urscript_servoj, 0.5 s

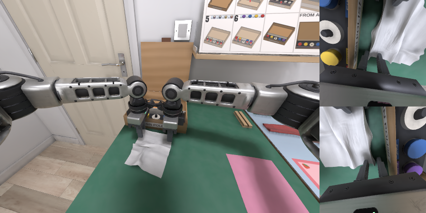R joints 93 18 -93 92 93 -88 -8, 436 -23 22, 0 0 -100, 99 -14 0, 24. L joints 97 30 -98 96 95 -85 -33, 452 99 21, 0 0 -100, -99 15 0, 24. Torso joints 273. Base. Head 3 33. Camera 129 5 366, 84 4 -55, 5 -100 0
servoj([1.6269, 0.3107, -1.6272, 1.6119, 1.6194, -1.5326, -0.1320]) # right
rq_move(199) # right
servoj([1.6904, 0.5188, -1.7155, 1.6832, 1.6598, -1.4771, -0.5691]) # left
rq_move(199) # left
set_torso([0.273])
set_base([0.000, 0.000, 0.0000])
set_head([0.0511, 0.5773])

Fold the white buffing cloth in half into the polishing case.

servoj([1.6666, 0.3233, -1.5852, 1.6470, 1.6608, -1.5749, -0.1075]) # right
rq_move(192) # right
servoj([1.7357, 0.5410, -1.6750, 1.7114, 1.7039, -1.5279, -0.5555]) # left
rq_move(180) # left
set_base([0.000, 0.000, 0.0001])
set_head([0.0521, 0.5773])
